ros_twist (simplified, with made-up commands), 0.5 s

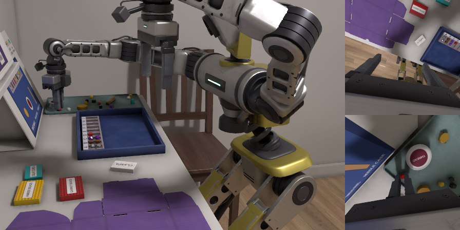R 511 -410 26, 0 0 -100, -65 -76 0, 11. L 378 205 263, 0 0 -100, 0 -100 0, 110. Base. Camera 674 960 456, -39 -86 -33, -92 40 2

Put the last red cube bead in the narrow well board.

right_twist: {linear: {x: -0.031, y: 0.126, z: 0.073}, angular: {x: -0.01, y: 0.00, z: 0.24}}
right_gripper: {position: 0.000}
left_twist: {linear: {x: 0.000, y: 0.000, z: 0.000}, angular: {x: 0.00, y: 0.00, z: 0.00}}
left_gripper: {position: 0.110}
cmd_vel: {linear: {x: 0.000, y: 0.000}, angular: {z: 0.000}}
